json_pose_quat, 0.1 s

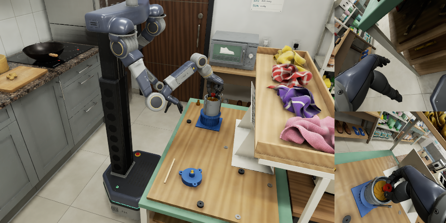R 496 12 1017, 0 0 -100, 83 56 0, 20, tips 14 28 125, 23 63 125, 6 62 125, -10 42 56, -22 42 51. L 191 289 669, 0 0 -100, -96 -29 0, 96, tips 15 12 123, 21 -106 124, 4 -106 125, -13 -107 122, -28 -104 102. Base. Camera 614 -1227 1655, -25 81 -53, 95 31 2
{"right": {"position": [0.496, 0.012, 1.017], "rotation": [0.001, -0.471, -0.882, 0.002], "gripper": 0.020, "thumb": [0.014, 0.028, 0.125], "index": [0.023, 0.063, 0.125], "middle": [0.006, 0.062, 0.125], "ring": [-0.010, 0.042, 0.056], "little": [-0.022, 0.042, 0.051]}, "left": {"position": [0.191, 0.289, 0.669], "rotation": [0.001, 0.805, -0.594, 0.000], "gripper": 0.096, "thumb": [0.015, 0.012, 0.123], "index": [0.021, -0.106, 0.124], "middle": [0.004, -0.106, 0.125], "ring": [-0.013, -0.107, 0.122], "little": [-0.028, -0.104, 0.102]}, "base": [0.000, 0.000, 0.000]}

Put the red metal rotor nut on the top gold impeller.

{"right": {"position": [0.495, 0.012, 1.011], "gripper": 0.005, "thumb": [0.016, 0.039, 0.122], "index": [0.023, 0.058, 0.124], "middle": [0.006, 0.059, 0.124], "little": [-0.021, 0.041, 0.052]}}
